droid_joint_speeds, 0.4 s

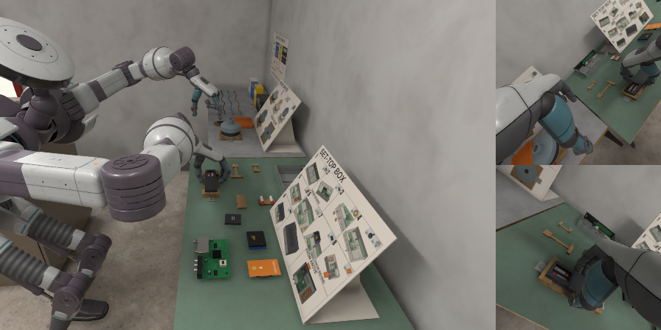R joints 133 22 -97 118 -124 85 -88, 666 114 35, 1 -3 -100, 99 12 1, 53, tips 21 21 153, 34 94 154, 9 94 154. L joints 148 84 -90 124 88 -73 27, 624 379 203, 0 0 -100, -97 26 0, 68, tips 21 2 153, 21 -118 154, 9 -54 92. Torso joints 270. Camera 765 -861 655, 4 87 -49, 100 -1 5

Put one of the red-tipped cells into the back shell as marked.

[0.07, 0.01, 0.07, 0.00, 0.11, 0.04, -0.05, 0.49, 0.000, -0.008, 0.000, 0.000, 0.013, 0.000, 0.000, 0.010, 0.000, 0.00, 0.00, 0.00, 0.00, 0.00, 0.00, 0.00, 0.43, 0.000, 0.000, 0.000, 0.000, 0.000, 0.000, 0.000, 0.000, 0.000, 0.000]
